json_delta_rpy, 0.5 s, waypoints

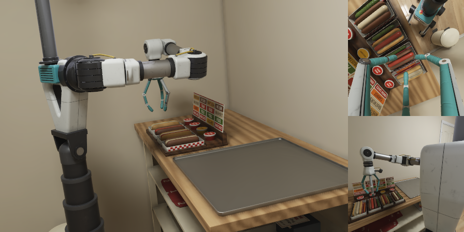R 478 -21 156, 0 0 -100, -1 100 0, 61, tips 0 -36 199, 32 19 199, -32 18 199. Base. Camera -625 -1297 504, 67 71 -23, 71 -70 -10

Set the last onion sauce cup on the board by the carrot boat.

{"done": true}
